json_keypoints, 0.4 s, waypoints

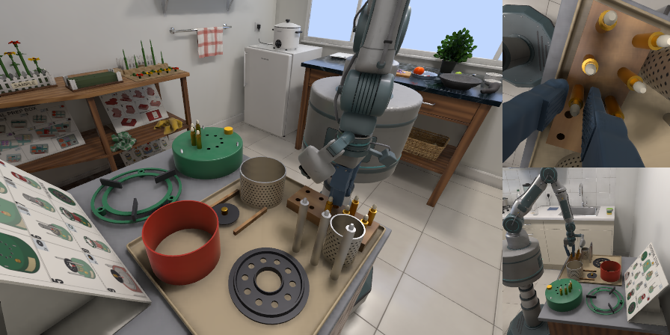R 420 13 64, 0 0 -100, 97 -25 0, 21. Base. Camera 917 19 454, -75 -35 -56, -43 90 2
{"arm": {"points": [420.4, 12.7, 184.5, 400.3, 18.2, 64.5, 440.4, 7.8, 64.5]}, "base": [0.0, 0.0, 0.000]}

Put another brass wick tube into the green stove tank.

{"arm": {"points": [416.1, 13.0, 174.3, 396.3, 18.5, 54.3, 436.3, 8.1, 54.3]}, "base": [0.0, -0.1, 0.000]}
